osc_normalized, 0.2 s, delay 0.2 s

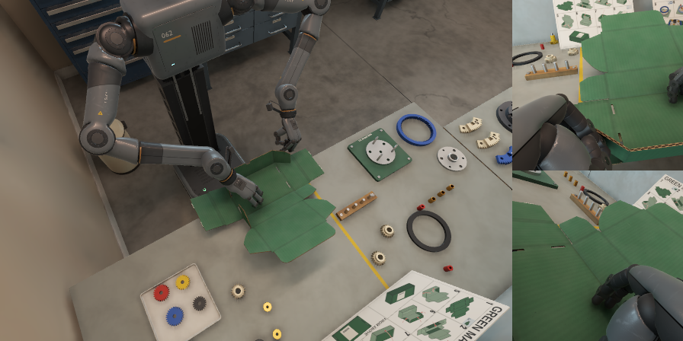R 552 -46 880, -3 12 -99, 90 43 3, 67, tips 17 6 124, 27 85 125, 6 95 125, -16 86 121. L 476 158 914, 4 -49 -87, -99 -16 4, 0, tips 27 -41 82, 24 -50 124, 6 -44 75, -13 -40 67. Base. Camera 928 -284 1892, -39 27 -88, 55 83 2

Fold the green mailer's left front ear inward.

[0.000, 0.000, 0.000, 0.000, 0.000, 0.000, 0.57, -0.001, -0.001, -0.001, -0.002, 0.005, 0.001, 0.000, -0.012, -0.001, 0.000, 0.000, 0.000, -0.008, -0.146, -0.011, 0.108, 0.045, 0.080, 1.00, 0.000, 0.000, 0.000, -0.002, 0.016, -0.004, 0.000, 0.000, 0.000, 0.000, 0.000, 0.000, 0.000, 0.000, 0.000]
